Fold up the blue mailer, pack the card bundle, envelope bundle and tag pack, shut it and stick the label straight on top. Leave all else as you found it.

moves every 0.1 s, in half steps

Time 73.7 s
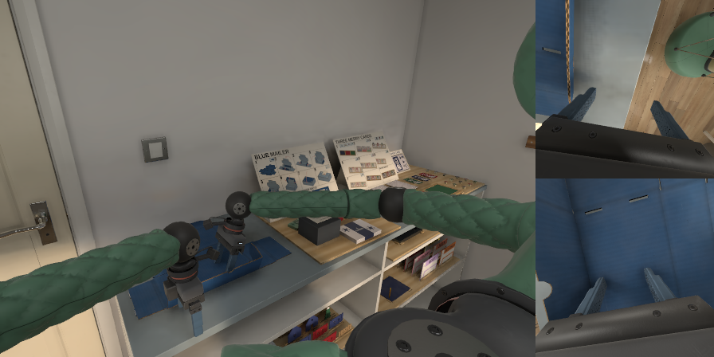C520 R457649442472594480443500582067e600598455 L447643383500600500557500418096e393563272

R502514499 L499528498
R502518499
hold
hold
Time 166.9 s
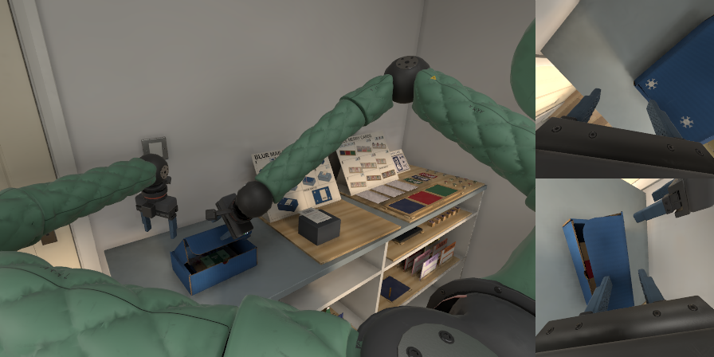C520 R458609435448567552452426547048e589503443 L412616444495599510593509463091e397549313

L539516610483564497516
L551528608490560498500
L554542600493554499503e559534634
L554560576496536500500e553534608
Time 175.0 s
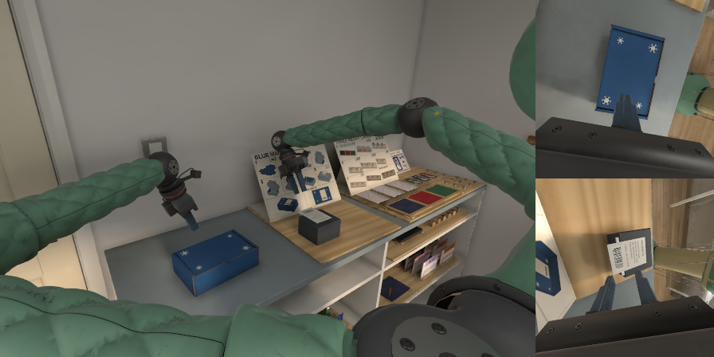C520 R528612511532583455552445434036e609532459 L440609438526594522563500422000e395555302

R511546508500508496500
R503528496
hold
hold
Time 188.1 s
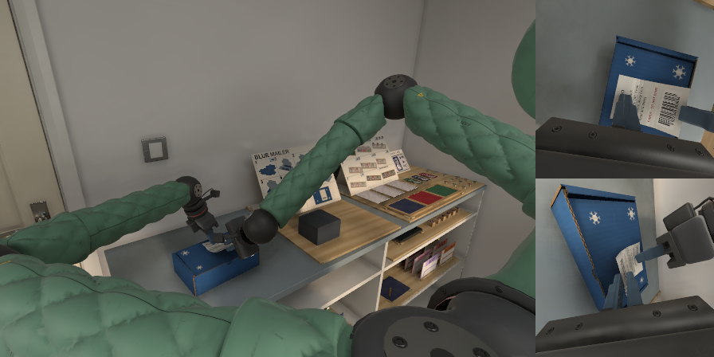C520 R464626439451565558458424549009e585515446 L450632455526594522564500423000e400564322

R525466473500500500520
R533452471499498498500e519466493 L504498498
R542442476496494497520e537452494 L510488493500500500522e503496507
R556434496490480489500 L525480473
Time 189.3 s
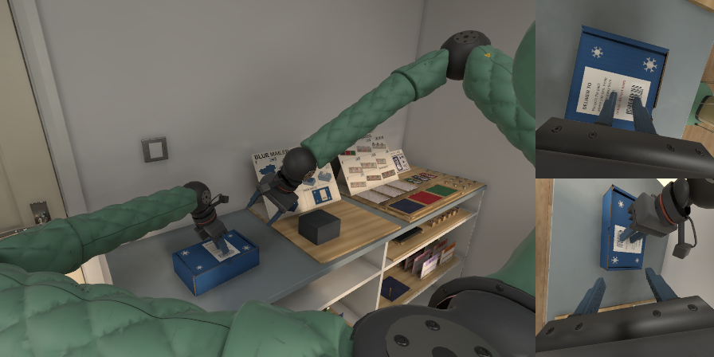C520 R488601441449582527428443538071e623489444 L459632444527594521564498423028e397564315

L504510498500500500500
L504510498504500505500
L504510498508500507500
L504510498511500510500e501504502
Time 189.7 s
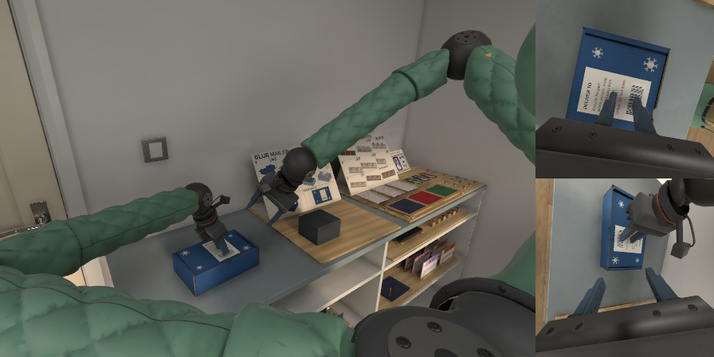C520 R488601441449582527428443538071e623489444 L459633444524594526564505424028e397564315

L504510498511500510500e500502500
Le502502508
Re490508502
Le504510514
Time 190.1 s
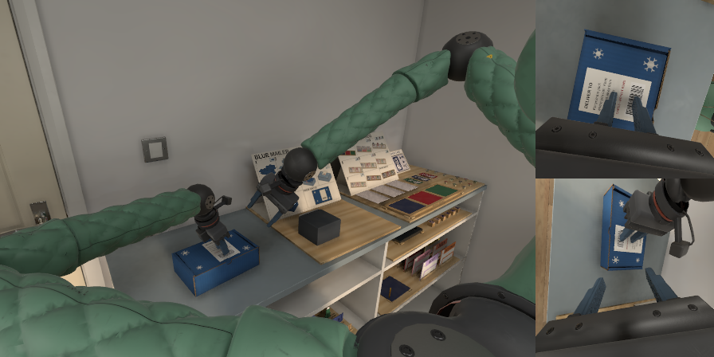C520 R488600441449582527428442538071e624490444 L459632444521593529564510424028e397562313

hold
hold
L503476496494500496503
L498442490489500492525
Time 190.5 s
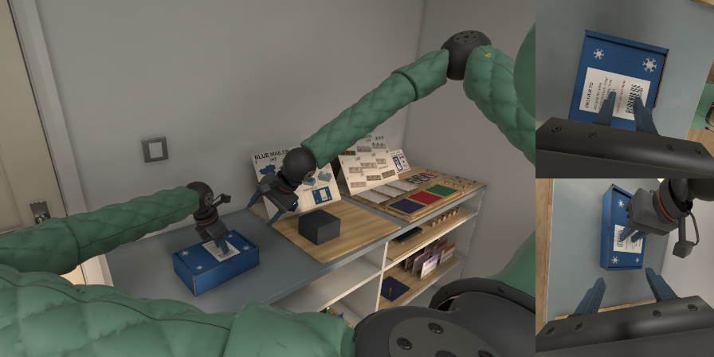C520 R488601441449582527428443539071e623489444 L459629443523594526564505424041e397562313

L482412471490500494500
R505494496500500500500e491508504 L465402446493500494526e489470454
Re489510505 L455406433e488472437
L455420433500502500516e490482436
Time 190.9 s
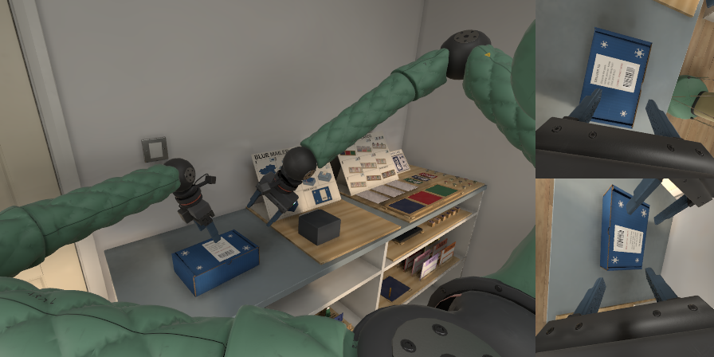C520 R488600441449582527428443539071e623489444 L451611432526594523564500423087e395556302

L463438445e493488448
L473456462
L489478481
hold
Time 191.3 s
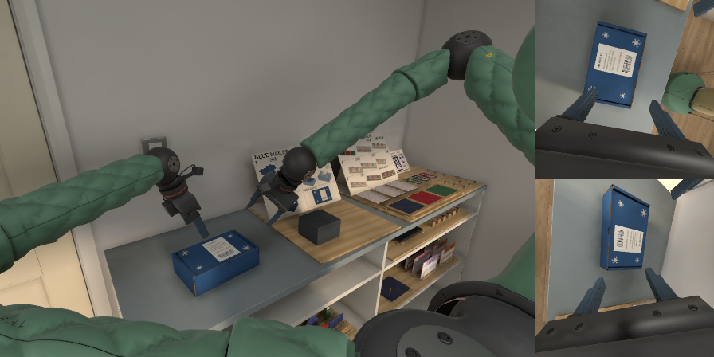C520 R488601441449582527428443539071e624490444 L445603425526594522564501423090e393553292

hold
hold
hold
hold
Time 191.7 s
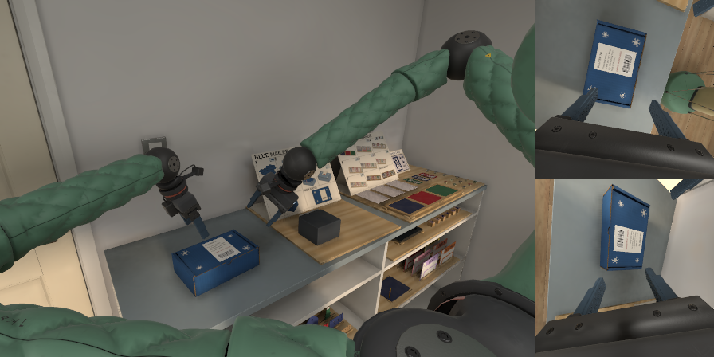C520 R488601441449582527428443539071e624489444 L445603425526594522564500423090e393553292

R504498498
hold
hold
hold
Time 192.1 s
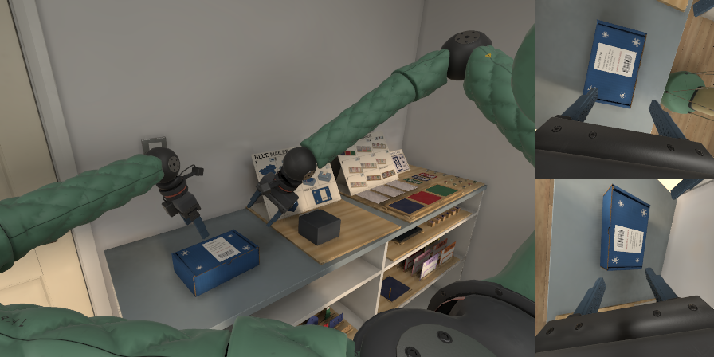C520 R488601441449582527428443539071e624489444 L445603425526594522564500423090e393553292

hold
hold
hold
hold
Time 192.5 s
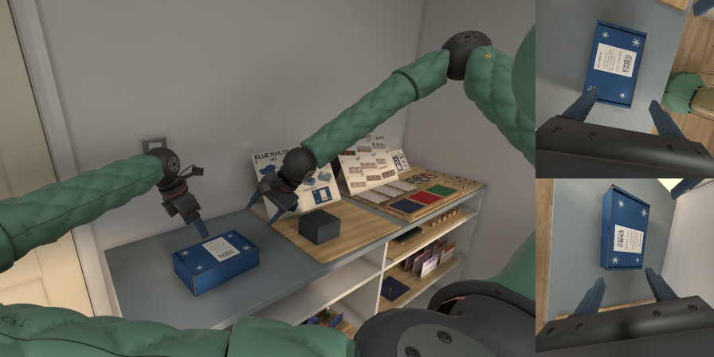C520 R488601441449582527428443539071e624489444 L445603425526594522564500423090e393553292

done
